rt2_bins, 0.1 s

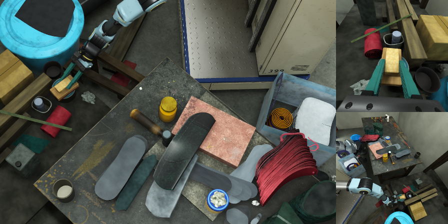R 461 -831 94, 50 -62 -61, -77 -64 0, 34. Camera 1371 -569 1938, -38 8 -92, 6 100 6

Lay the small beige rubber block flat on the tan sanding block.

0 128 128 128 128 128 128 86
